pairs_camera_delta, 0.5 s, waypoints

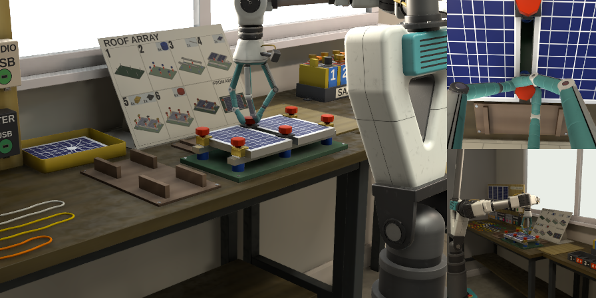R 67 -71 1838, 1 96 29, -97 8 -23, 23, tips 0 -13 196, 6 -15 192, 11 22 193. Base. Camera 525, 0 -96 -29

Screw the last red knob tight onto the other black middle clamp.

position x=-3 y=-4 z=-6 rotation rx=-0.1 ry=+2.3 rz=+1.3 grip=+21 thumb thumb_x=+0 thumb_y=+32 thumb_z=-14 index index_x=-33 index_y=-5 index_z=-17 middle middle_x=+18 middle_y=-34 middle_z=-17 | base forward=+0 left=+0 turn_left=+0.0
